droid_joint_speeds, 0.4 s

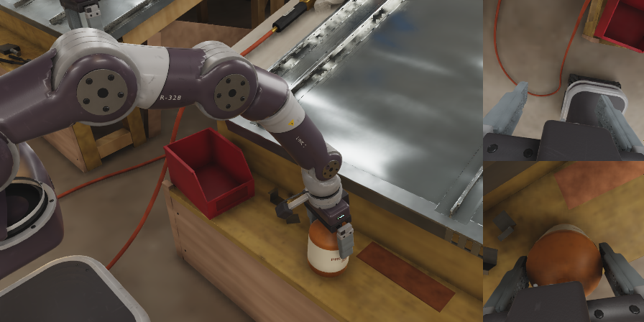R joints 17 75 19 51 0 23 0, 572 -350 386, 19 -6 -98, -30 -95 0, 94. L joints 13 13 16 99 0 51 -13, 430 275 724, 0 0 -100, 0 -100 0, 94. Torso joints 391. Camera 25 -685 1051, 54 60 -59, 71 -70 -5

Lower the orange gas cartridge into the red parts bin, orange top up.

[0.00, 0.08, -0.02, -0.06, 0.00, 0.01, 0.00, 0.00, 0.00, 0.00, 0.00, 0.00, 0.00, 0.00, 0.00, 0.00, 0.000]
